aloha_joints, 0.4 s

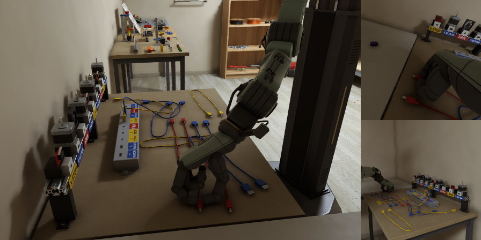R joints -40 49 34 -32 -55 86, 749 462 -2, 16 32 -93, 89 -45 0, 0, tips 22 43 128, 24 68 131, 8 53 78, -13 50 70. Torso joints 599. Base. Camera 979 885 434, -37 -82 -43, -91 41 -1
[-0.693, 0.864, 0.602, -0.562, -0.954, 1.492, 0.00, 0.022, 0.043, 0.128, 0.024, 0.068, 0.131, 0.008, 0.053, 0.078, -0.013, 0.050, 0.070, 0.599, 0.000, 0.000, 0.000]

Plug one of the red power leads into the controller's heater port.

[-0.688, 0.844, 0.669, -0.551, -0.992, 1.435, 0.00, 0.024, 0.051, 0.125, 0.026, 0.060, 0.126, 0.008, 0.053, 0.077, -0.013, 0.051, 0.068, 0.599, 0.000, 0.000, 0.000]
